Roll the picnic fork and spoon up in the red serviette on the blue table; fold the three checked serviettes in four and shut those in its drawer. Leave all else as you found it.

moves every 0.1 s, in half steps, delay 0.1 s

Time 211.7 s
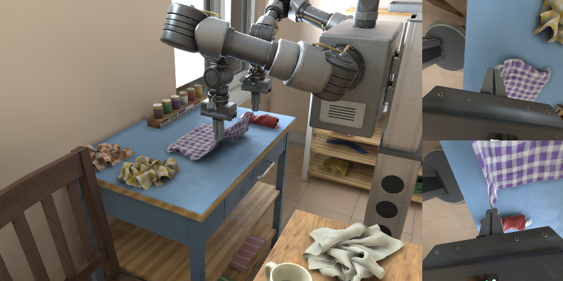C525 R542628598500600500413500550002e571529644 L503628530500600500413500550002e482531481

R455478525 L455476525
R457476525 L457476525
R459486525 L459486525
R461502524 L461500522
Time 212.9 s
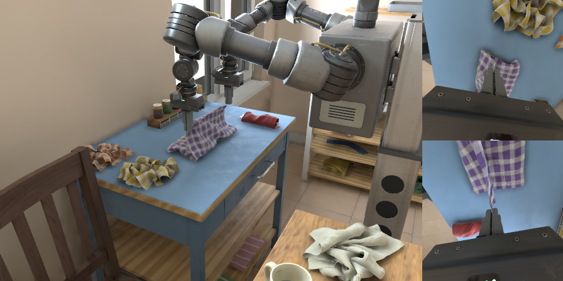C525 R516627613500600500413501550002e566531639 L477627545500600500413500550002e483532490

L500500500
hold
hold
hold
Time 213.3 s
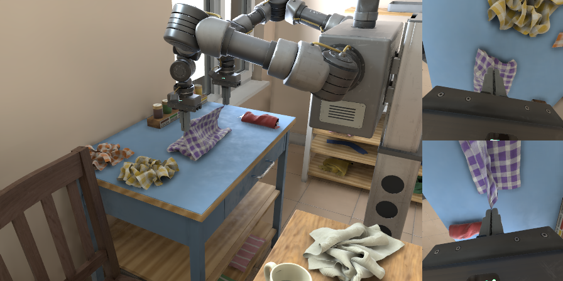C525 R515628614500600500413500550002e565532638 L476627546500600500413500550002e484532491

hold
hold
hold
R489510506500500498500 L491508505499500496500
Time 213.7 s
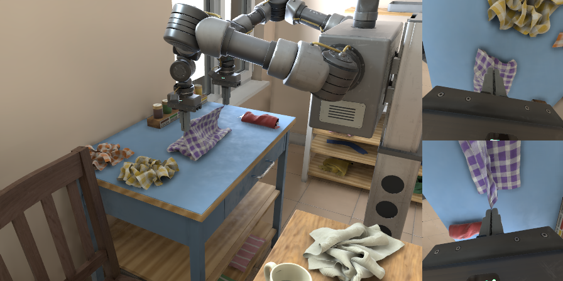C525 R515628614500600500413500550002e565532639 L476627546500600500413500550002e484533491

R476520512 L481520509497502494500
R470526515 L476526512495502493500
R470526513498500498500 L476524512495500493500
R472524512 L478522512497500494500
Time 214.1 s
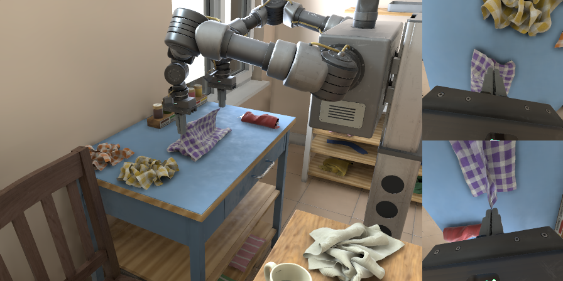C525 R510631616501600499413501550002e563535636 L472631548504600498414504550002e484536495

R472522512 L479522509497500494500
R472522512500500498500 L479522509497500492500
R472524512 L479522509495500493500
R478524512 L481522509495500495500
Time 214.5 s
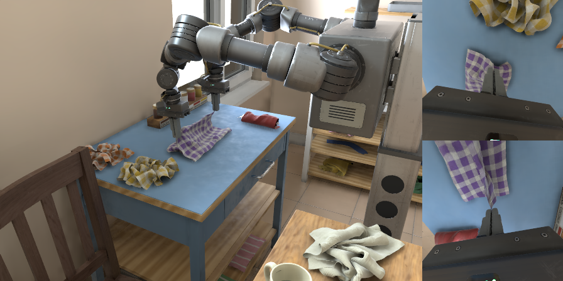C525 R503637619503600498413504550002e558541632 L467636550510599495414511550002e484541501

R483522509500500498500 L487520508497500496500
R487522506 L491518505497500494500
R486522504500500498500 L488518504497500494500
R487524506 L488520504495500495500
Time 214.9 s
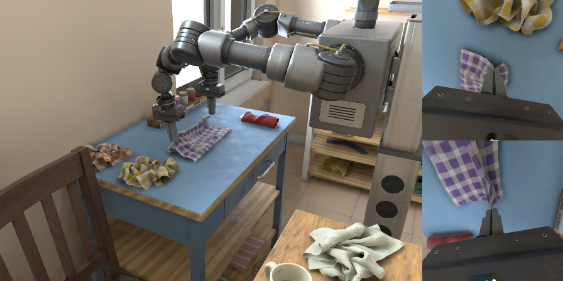C525 R500642621504600498413505550002e555546627 L464641552514599492415516550002e486545508

R485522508498500498500 L489520506495500495500
R487522508 L489518508497500494500
R487522506500500498500 L489518506497500494500
R487522506499502496500 L488518504497500494500
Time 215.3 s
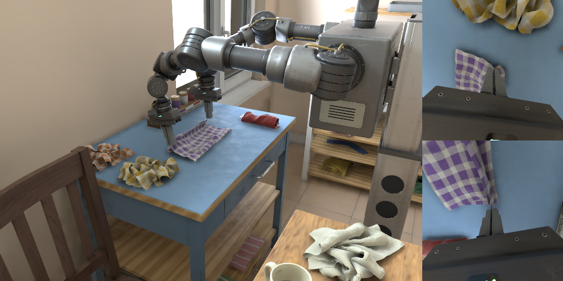C525 R497647623506600496414507550002e552552623 L461645553518598490416521549002e489551516

R487520506 L489518506497500496500
R492514503 L493510505
hold
hold
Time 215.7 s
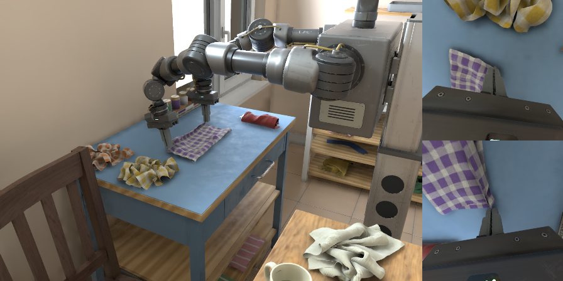C525 R494651624507600496414509550002e549558617 L460648554521597488416524549002e493558523

hold
hold
L500500500500500498500
R500500500498498500520 L500500500500500500520
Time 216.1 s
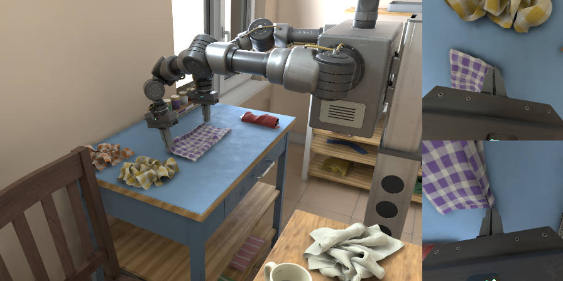C525 R494651623507600496414508550002e549558617 L460648554521597488416524549002e493557523

R498498502500498502500e498508502 L498502502501500504500
R494498503503500504500 L494502503503500508500
R492500503503500506500 L491504505505498509500
R493500505503500506500 L490504504505498509500
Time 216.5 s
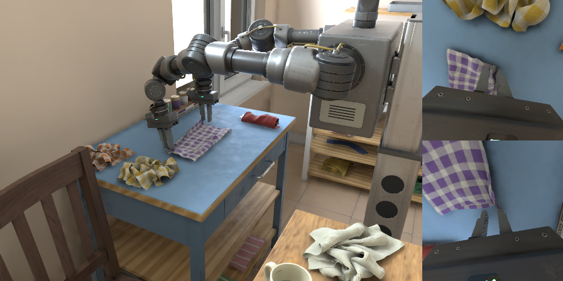C525 R494650624505600497414506550022e549559617 L459648555517598490415520549022e492557522

R495498505503500506500 L491502505505500509500
R496498503 L489498508508500511500e484498472
R498498500503500504500 L489498508508500513500e485498468
R498494500503500504500 L488496504508500513500
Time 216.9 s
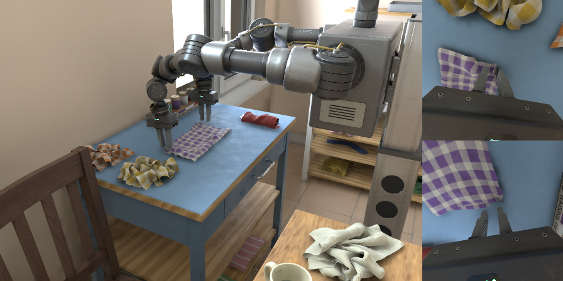C525 R493650625502600498413503550022e550558620 L457648556510599495414511549022e489556517

R501474504 L488472502508500513500
R505448505500500502518 L492440499506500511518
R521432489 L514430488503500508500
R536428472 L539432478
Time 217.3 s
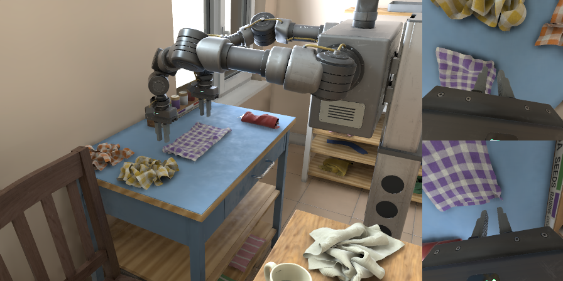C525 R493643625500600500413500550025e552553623 L455640556501600499413501550022e486550509

R543428463 L551436474
R545428461 L553438476
R545430461 L553438476
R543432461 L551440476e504446461
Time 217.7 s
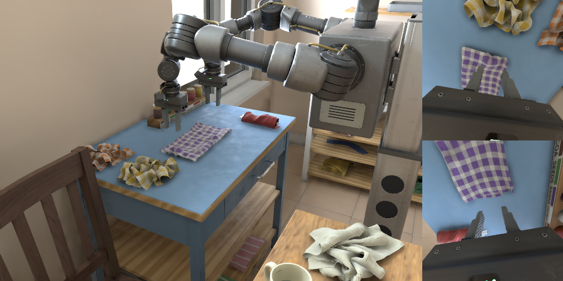C525 R502627617500600500413500550040e558540631 L465627551500600500413500550040e483539497

R529456475 L534462483e507458477
R513484490 L513486494
hold
hold
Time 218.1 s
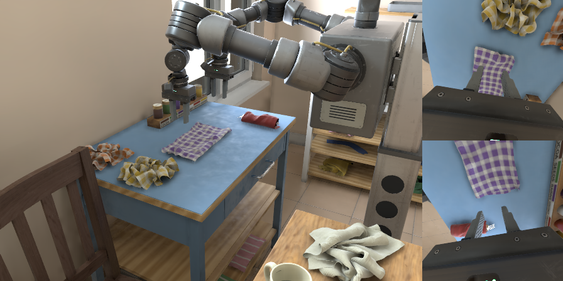C525 R507620613500600500413500550040e562533634 L471620548500600500413500550040e484531492

hold
hold
L504498497
R500498498
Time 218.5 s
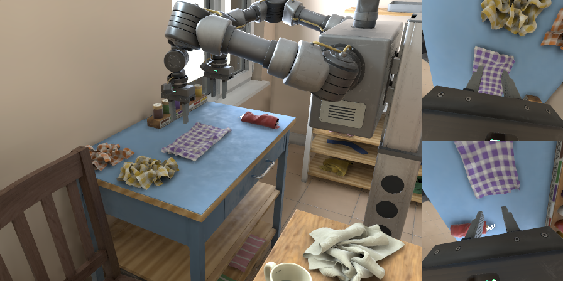C525 R507620613500600499413500550040e562533634 L471620548500600500413500550040e484531492

L502500500
hold
R502500500
hold
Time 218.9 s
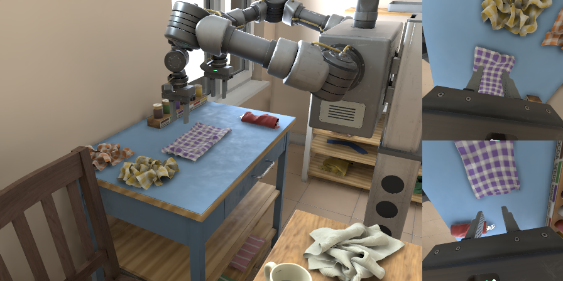C525 R507620613500600499413501550040e562533634 L471620548500600500413500550040e484531492

R503516493500500500460 L506514499500500500460
R509546480 L522544497
R515570469e485538496 L534570497
R517578465 L538578496
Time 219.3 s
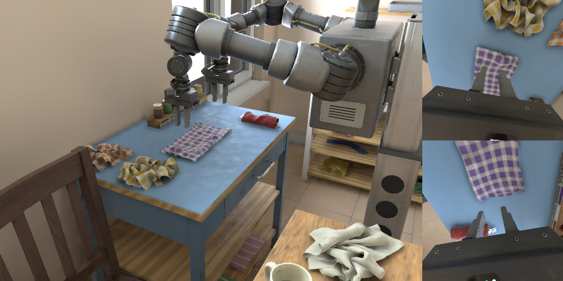C525 R508626610500600499413501550029e561536634 L474626547500600499413500550021e483534491

R517578463 L540578496
R517576465502500502500 L540574496
R514566472 L532564497
R506546485500500500500 L516546500
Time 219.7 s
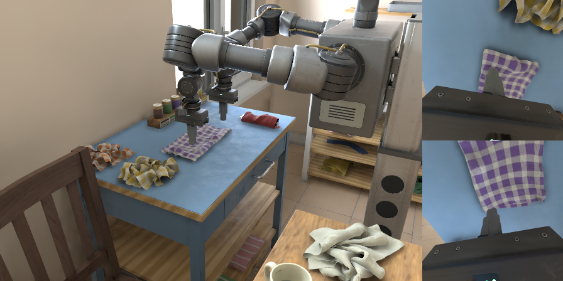C525 R512643602500600501413500550000e558546633 L483643547500600499413501550000e481545492

R502530498 L504530499
R500524502 L500524500
R502522500 L500522500
R500522500 L500522500
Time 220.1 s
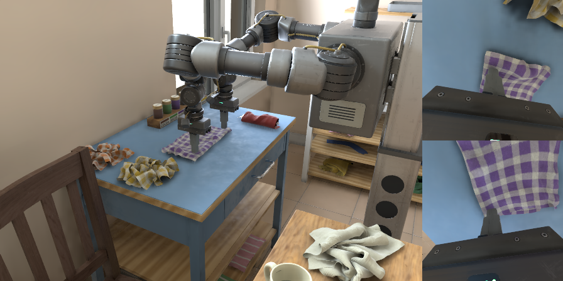C525 R512650601500600500413500550000e557552632 L484650547500600499413501550000e481551493

R502518500 L502518498
R506510497 L504510497
R507502495 L508502497e500494500
R509498495 L510498496
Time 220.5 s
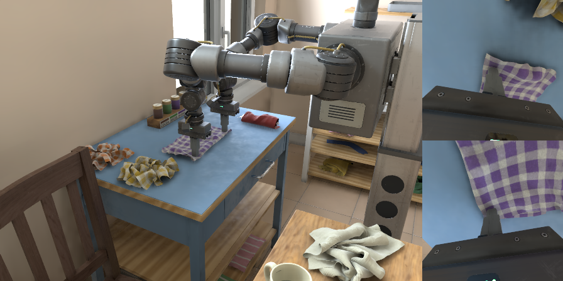C525 R513653601500600500413500550000e557555632 L484653546500600500413501550000e481553494

R511498494 L509498495
R511500494 L507500495
R509500495 L505500495
R509500495 L507500495
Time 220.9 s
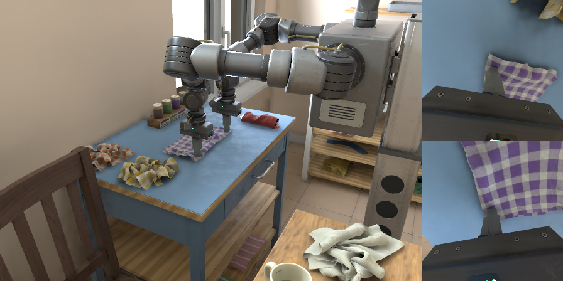C525 R515653600500600500413500550000e557555633 L486653545500600500413500550000e481552493

R509500495 L508500497
R509500495 L508500497
R509500495 L509500495
R511500494 L509500495
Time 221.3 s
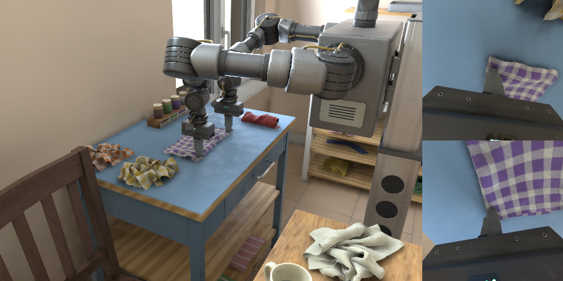C525 R517653598500600500413500550000e557555634 L487653544500600500413500550000e480552493

R509500495 L506500497
hold
L502500500
hold
hold
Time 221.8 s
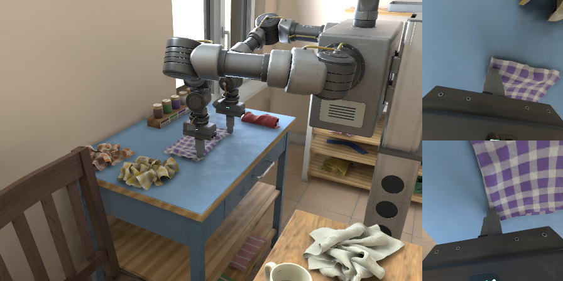C525 R518653598500600500413500550000e558555634 L488653544500600500413500550000e480552492

R500498500
hold
R498498502 L498500500
R498500502
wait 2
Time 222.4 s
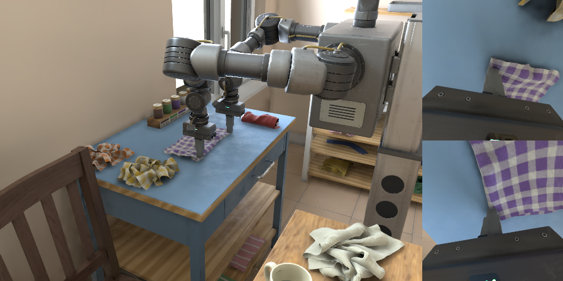C525 R518653598500600500413500550000e558555634 L488653544500600500413500550000e480553492

hold
R500474500e502474500 L500474500502502502500
R500448502500500500530 L498448500502502502530
R497432507 L490432498
R494432513 L481432497
